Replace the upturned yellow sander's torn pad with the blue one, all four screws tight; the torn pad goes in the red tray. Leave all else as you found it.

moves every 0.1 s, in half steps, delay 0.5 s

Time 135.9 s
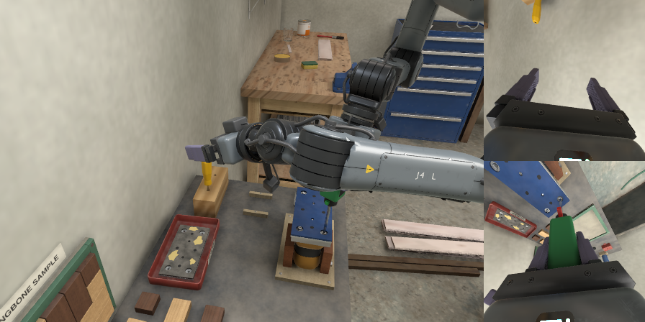C533 R546609390472591470574500433046e609576483 L482592402439541568426500433094e598573345

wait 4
Re490500502
hold
Re482496504
Re475494505
Re474494502
Re475494500
Re473494499
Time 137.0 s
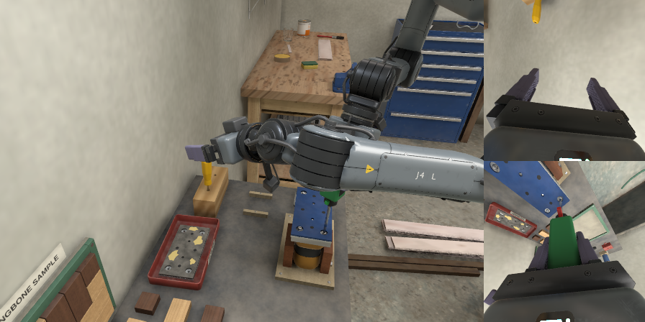C533 R546609391472591469574500432046e608576483 L482592402439541568426500433094e598573345

R505522507e470492498
Re467490498
Re463488501
Re459486501
Re452482504
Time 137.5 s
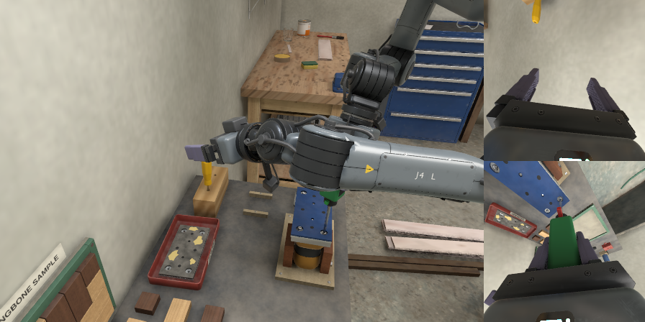C533 R546609391472591470573500432046e601575484 L482592402439541568426500433094e598573345

Re449480507
Re443476509
Re439470513
Re434464515
Re432460514
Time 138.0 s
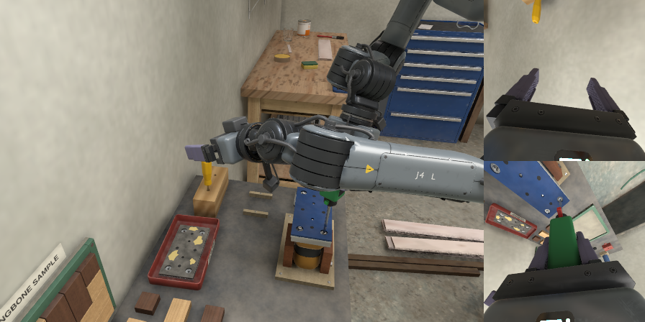C533 R546609391473592470573499432046e592571483 L482592402439541568426500433094e598573345

Re433456512
R505520507e434450510
Re438446506
Re441440501
Re444436495
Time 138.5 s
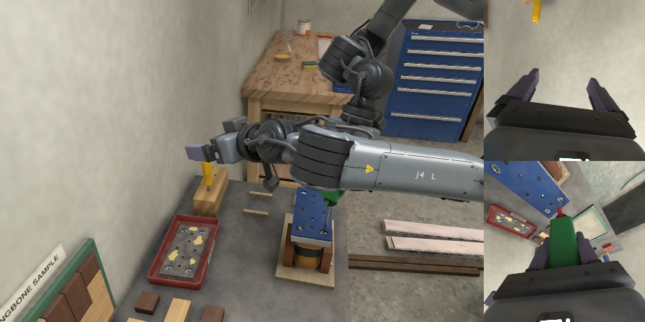C533 R546609391473592470573499432046e579565485 L482592402439541568426500433094e598573345

Re449436489
R503518504504500497500e466454487
R501514503e488480489
R498508499504498497500
R497504496
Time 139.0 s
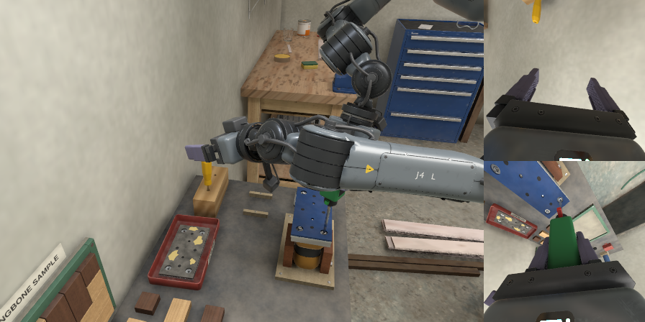C533 R546609391473592470573500432046e559547487 L482592402439541568426500433094e598573345

R496496495503498499500
R496488495500496500500
R489478499e488478498
R478470502499502502500e484472501
R461474509500504500500e486476506
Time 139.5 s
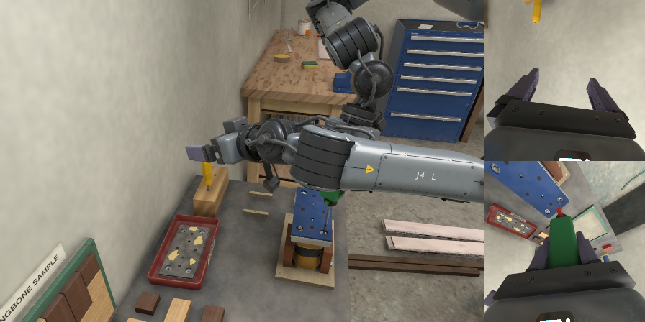C533 R546609390474592471574500433046e554540484 L482592402439541568426500433094e598573345

R443480513500504500500e487480511
R443486513e489484512
R457490509500502500500e493488510
R477494506500502500500e495492504
hold
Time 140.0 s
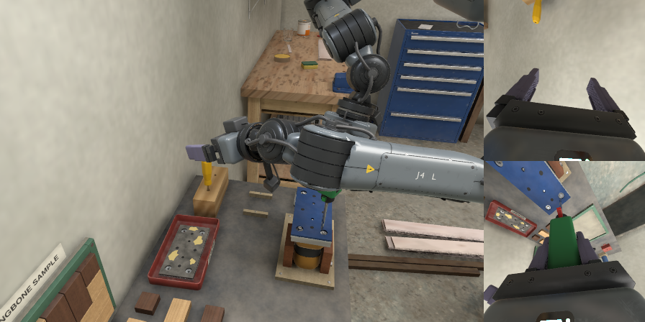C533 R542605390474592471574500433046e551535484 L482592402439541568426500433094e598573345

hold
hold
hold
hold
hold
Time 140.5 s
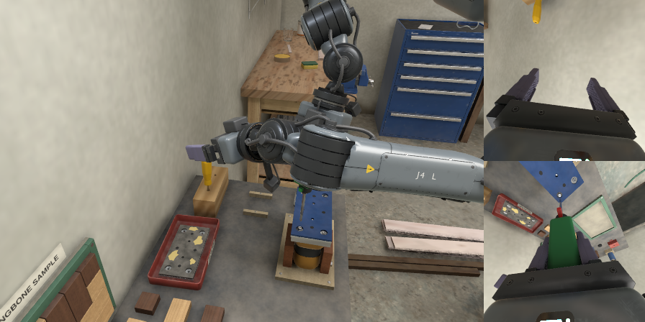C533 R531602393474592472573500431046e549532486 L482592402439541568426500433094e598573345

R503514499
R503530499
R502530501
R501520503
R503516504
R504514505
R504516505
hold
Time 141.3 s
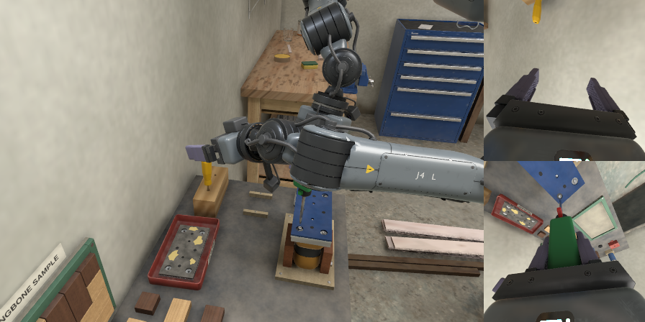C533 R532606393474592472573500431046e550534486 L482592402439541568426500433094e598573345

hold
hold
hold
hold
hold
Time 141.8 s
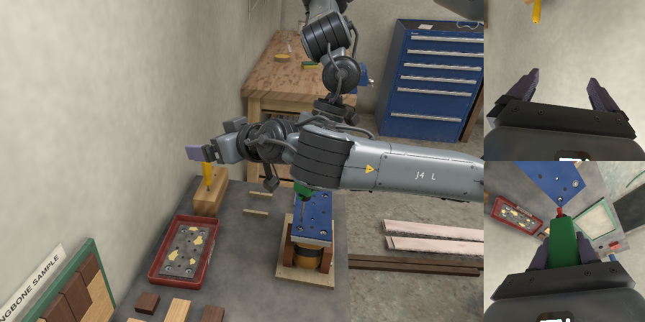C533 R532608393473592472573500431046e551535487 L482592402439541568426500433094e598573345

hold
hold
hold
R504514505
hold
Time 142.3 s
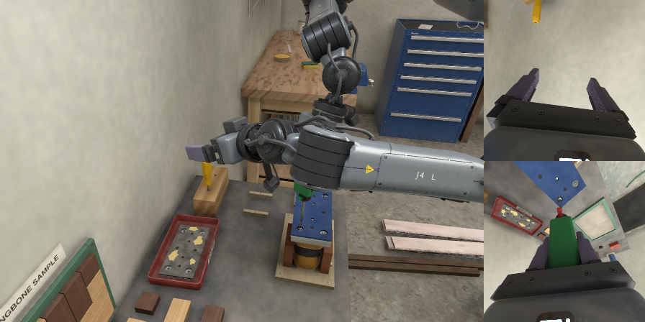C533 R532608393473592472573500431046e551535487 L482592402439541568426500433094e598573345

hold
hold
hold
R503514506
hold
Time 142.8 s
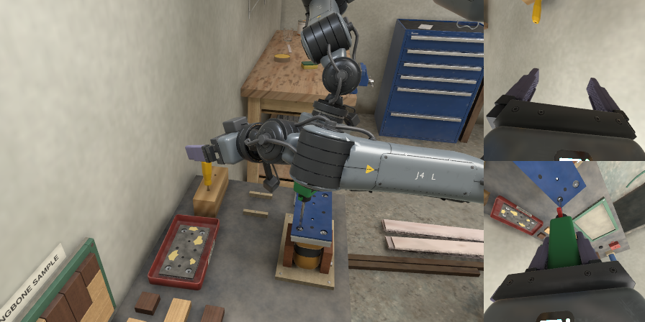C533 R532608393473592472573500431046e551536487 L482592402439541568426500433094e598573345

hold
R504514505
hold
R504514505
hold
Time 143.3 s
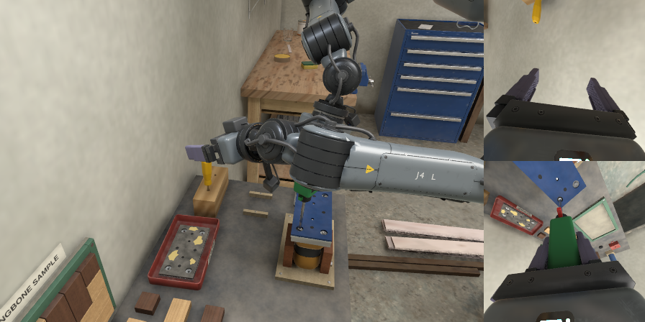C533 R532608393473592471573500431046e551536488 L482592402439541568426500433094e598573345

R503514506
hold
R503514506
hold
R504514505
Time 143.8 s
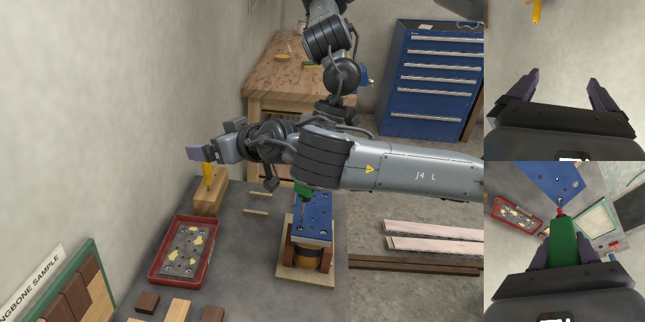C533 R532609393473592471573500431046e551536488 L482592402439541568426500433094e598573345

hold
hold
hold
hold
hold
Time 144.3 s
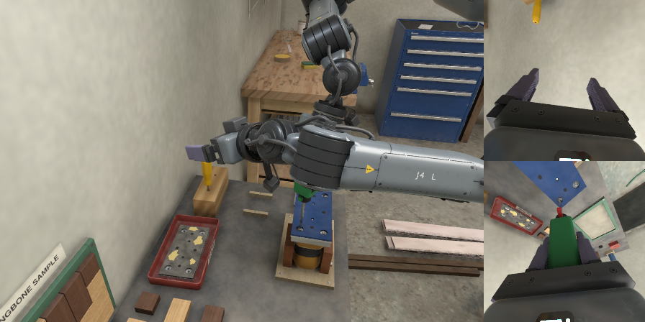C533 R532609393473592471573500431046e551536488 L482592402439541568426500433094e598573345

hold
hold
hold
hold
hold
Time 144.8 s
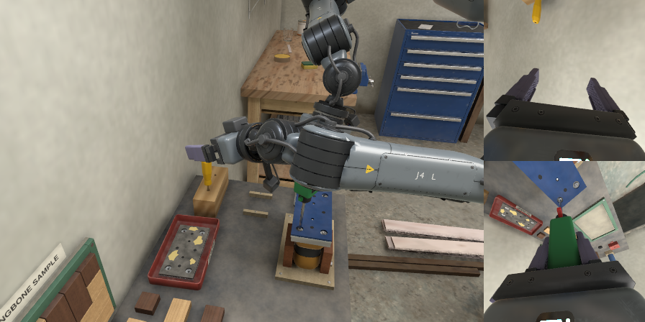C533 R532609393473592471574501432046e551536488 L482592402439541568426500433094e598573345

R500508504500504496500
R497504501502502496500
R496494498502500496500
R496484498
R498468499500500500500
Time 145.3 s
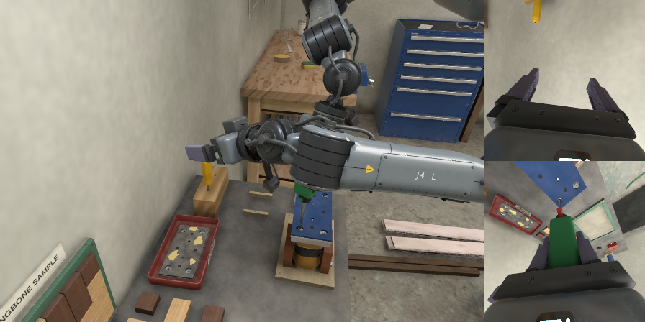C533 R532609393473592471574501433046e551536488 L482592402439541568426500433094e598573345

R498458499
R500478500
hold
hold
R500498500
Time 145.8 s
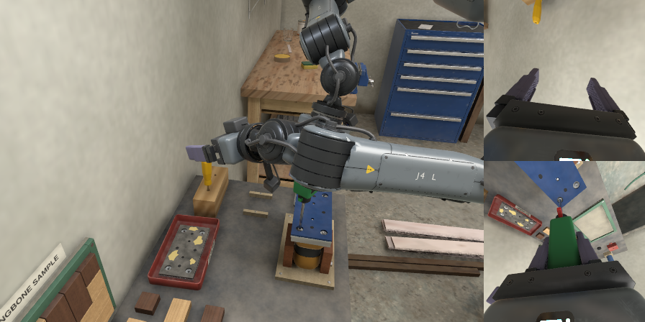C533 R532607393474592471574500433046e550534487 L482592402439541568426500433094e598573345

R498498504
R494498520e495494518
R488498539501502498500e493492535 L501502498
R478498559501504498500e494494554 L505506482
R465498570500506500500e498496564 L512510461
R446498564500506500500e497490557 L524518442
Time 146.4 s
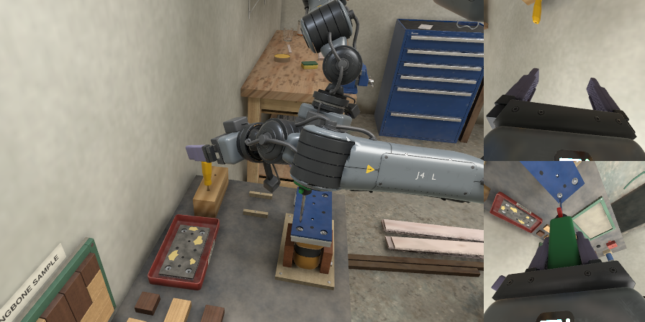C533 R532603393474592471575500433046e550533487 L482592402439541568426500433094e598573345

R428498550501506498500e494484537 L536526431
R416496526501506498500e491482509 L555532443
R412496508500506500500e490480485 L572536466
R419496487500506500500 L581538497
R427498475 L577536525
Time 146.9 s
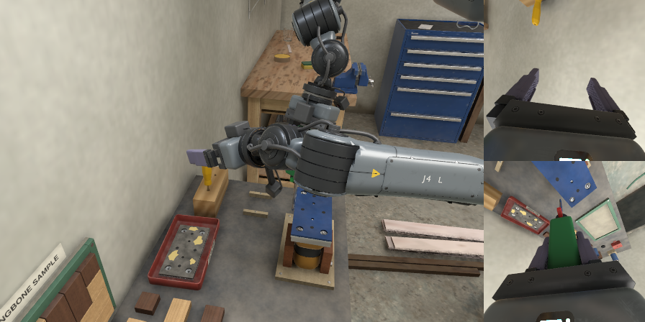C533 R527603404474593472573500431046e548532498 L483593398439541568426500433094e599573343

R446498474500504500500 L556534548
R464496483 L531534561
R482496491 L493532564
R495498497 L468532557
L460526547
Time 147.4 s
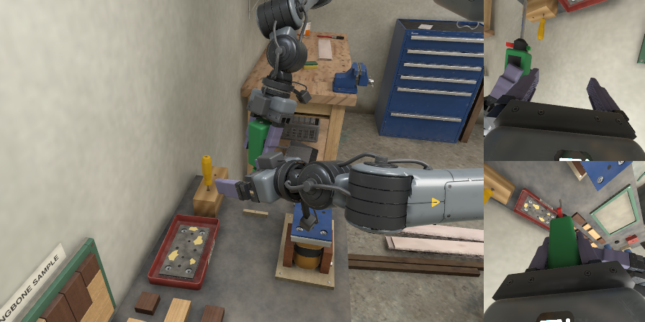C533 R505603410474593474569499427046e546527498 L500602387439541568426500433094e616570338

L467524537
L473518529
L477512522
L487508511
hold
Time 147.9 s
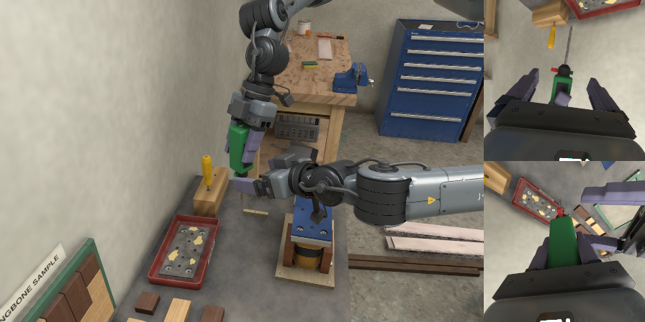C533 R497602406473593475568499426046e546525490 L504611402439541568426500433094e620573348

hold
hold
L493500492
L484500483
L482498484e487502500
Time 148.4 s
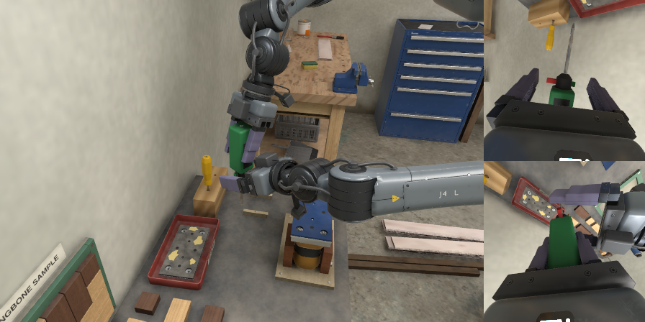C533 R497603406473593475568499426046e546525490 L497615409439541568426500433094e613576352

L486498488
L490500493
L489500490
L491500491
hold
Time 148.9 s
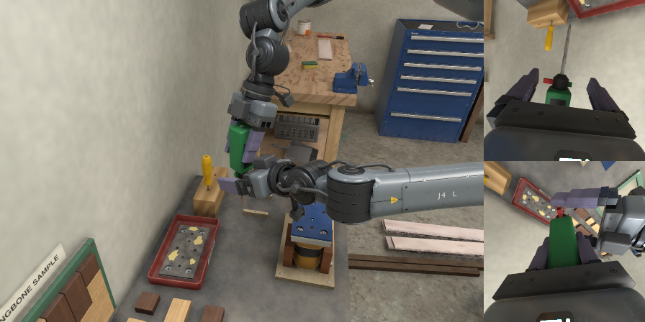C533 R497603406473593475568499426046e546526490 L495615407439541568426500433094e611576352

hold
L517494498
L537488494
L552480478
L557470460
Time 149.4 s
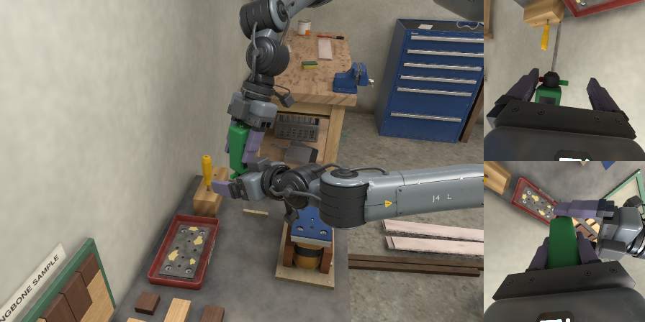C533 R497603406473593474567499426046e546526490 L493615405439541568426500433094e609576351

L569468455
R498496504500502500500 L580474468
R493492521500508500500 L588490496
R486486544500514500500 L590506527
R477480569502520501500 L587516550e581476543
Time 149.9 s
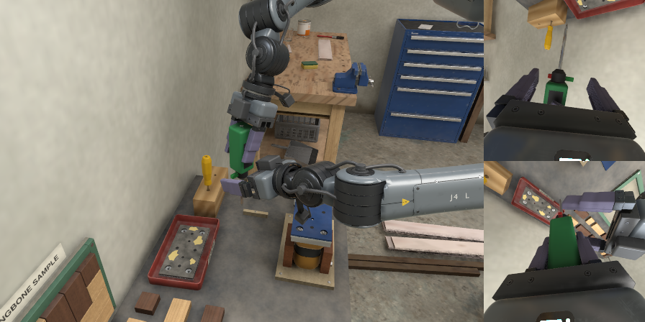C533 R497603406473593475568499426046e546526490 L502612401439541567426500433094e620573347

R471476584500526500500 L575520560e570480552
R469480594500528500500 L547522574
R468490599500530500500 L521526588
R468504599500530500500e510500559 L492524593
R469514597500530500500e511500556 L474524593
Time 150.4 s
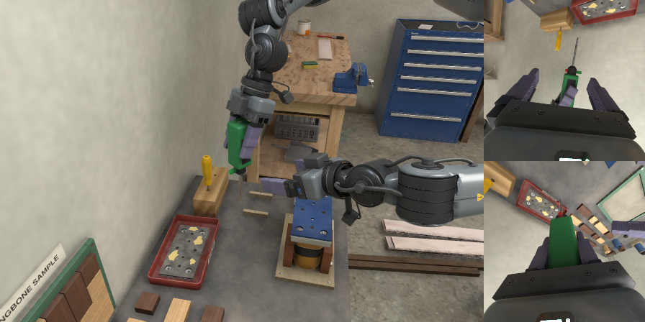C533 R495601413472593477562499421046e545525497 L525608400439541568426500433094e642566349

R468520596502530501500e514504550 L462522593
R469524597502530501500e515508544 L463524591
R470530595500530500500e517510541 L463522587
R471536593500530500500e516512533 L465520579
R474544588500530500500e516514526 L473514560
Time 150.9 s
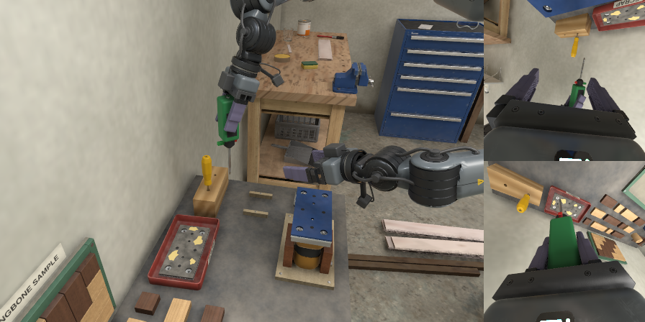C533 R486599439466593485538499407046e547525514 L532615422439541568426500433094e645568365

R475552582499530502500e514516516 L483510541
R477558578500530500500 L492506520
R478560572500528500500
R482554556500522500500
R488544539502516501500
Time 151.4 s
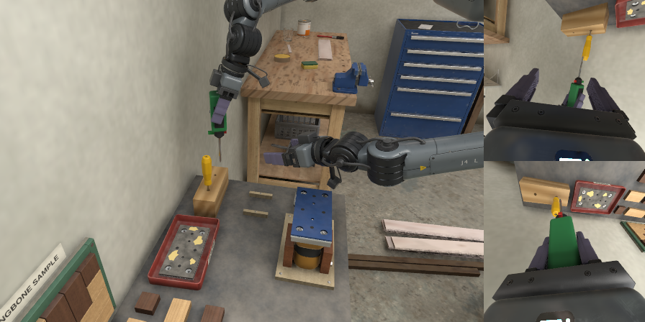C533 R478607465464593496510500401046e552528523 L522621445439541568426500433094e634573379

R494536520
R499532506
R500516500
hold
R498498499
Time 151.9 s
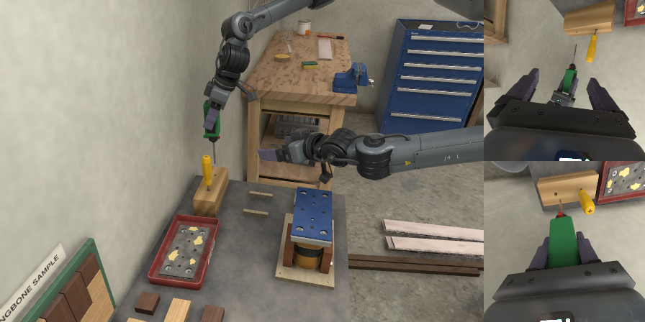C533 R472623484464593505485500401046e554533523 L520622449439541568426500433094e633573381

hold
hold
hold
R500498500500502500500
hold
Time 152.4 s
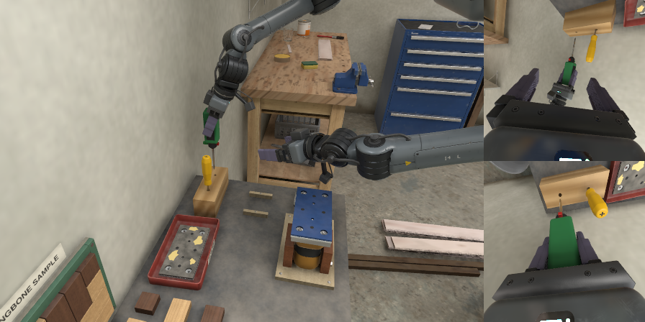C533 R472629485464593506483500401046e555535521 L520622449439541568426500433094e633573381

hold
R501510498
R504524497
R504526497
R500518500
R497514501
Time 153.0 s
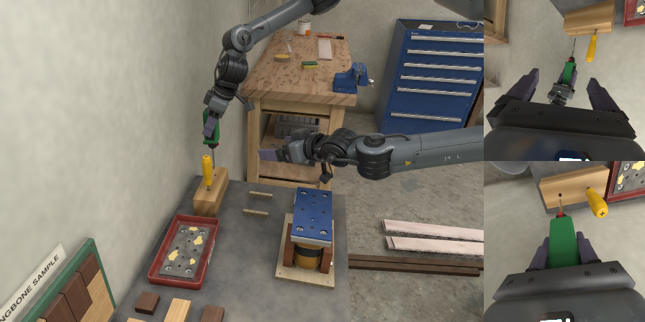C533 R472629485464593507483500402046e555535521 L520622449439541568426500433094e633573381

R500514500
R500518500
R500520500
R500520500
R500516500
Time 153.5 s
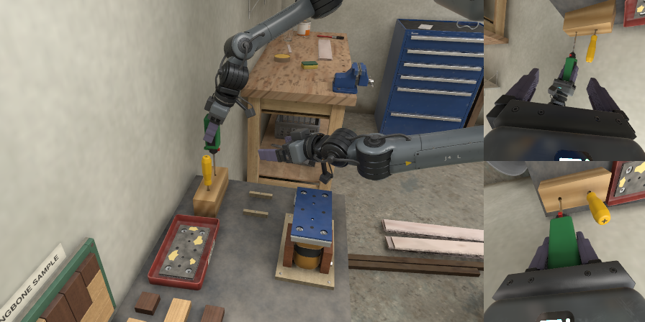C533 R472634485464593507483500402046e555538518 L520622449439541568426500433094e633573381

R500510500
R500502500
hold
hold
hold
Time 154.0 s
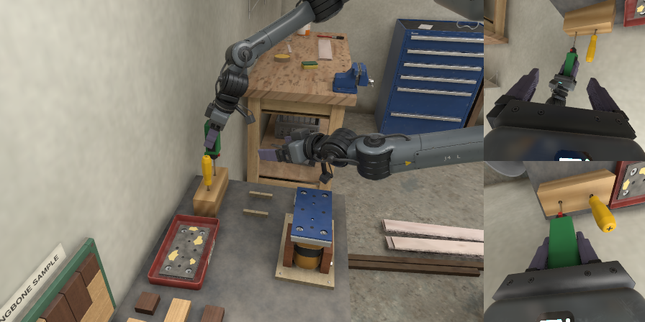C533 R472640485464593506482500402046e556540514 L520622449439541568426500433094e633573381

R500514500
R500528500
R501534498
R498528499
R500522500
R500514500
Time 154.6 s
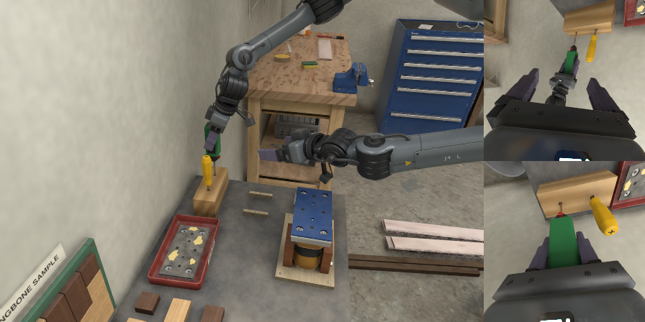C533 R472641485464593506483500402046e556540513 L520622449439541568426500433094e633573381

R500508500
hold
hold
hold
hold
